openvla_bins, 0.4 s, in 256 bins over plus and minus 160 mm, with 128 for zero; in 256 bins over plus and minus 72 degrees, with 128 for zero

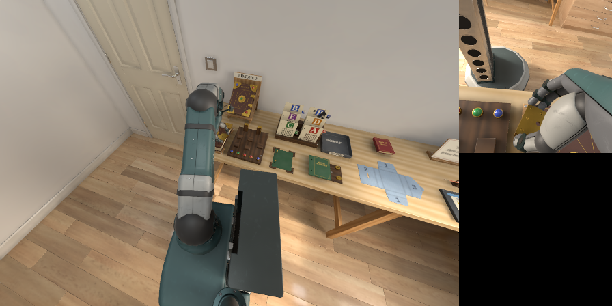R -33 -98 910, 47 53 71, -66 74 -12, 46, tips 16 15 124, 24 76 125, 6 77 126. Base. Head -82 52. Camera 774, 0 -62 -79

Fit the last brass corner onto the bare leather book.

114 143 135 112 91 111 83 128 128 128 128 128 128 128 128 128 128 128 128 128 128
